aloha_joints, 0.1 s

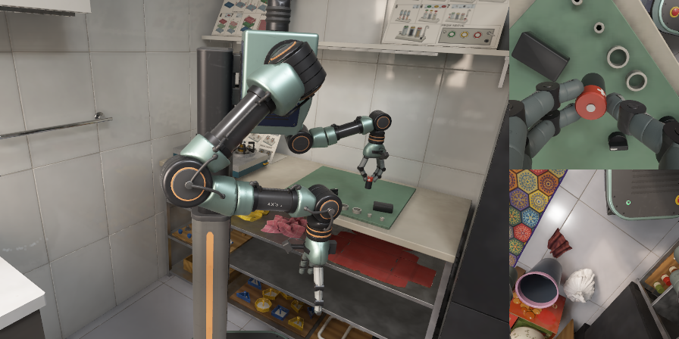R joints -52 19 135 12 -81 -76, 153 -279 866, 0 0 -100, 0 100 0, 126, tips 0 -75 146, 12 74 147, -12 74 147. L joints 18 12 92 12 -110 10, 502 305 942, 0 1 -100, -98 -17 0, 17, tips 0 17 145, 12 -17 146, -12 -18 146. Torso joints 837. Base. Camera -58 -1013 1446, 7 94 -34, 100 -5 5
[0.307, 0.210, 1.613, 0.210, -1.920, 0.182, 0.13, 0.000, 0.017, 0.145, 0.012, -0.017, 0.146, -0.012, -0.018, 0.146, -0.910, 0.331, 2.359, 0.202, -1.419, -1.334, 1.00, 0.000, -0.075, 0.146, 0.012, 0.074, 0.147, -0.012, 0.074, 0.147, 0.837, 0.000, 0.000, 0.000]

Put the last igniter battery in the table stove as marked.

[0.303, 0.217, 1.619, 0.218, -1.920, 0.184, 0.02, 0.000, 0.007, 0.141, 0.012, -0.010, 0.144, -0.012, -0.009, 0.144, -0.914, 0.322, 2.363, 0.193, -1.420, -1.340, 1.00, 0.000, -0.075, 0.146, 0.012, 0.074, 0.147, -0.012, 0.074, 0.147, 0.837, -0.014, 0.024, 0.070]
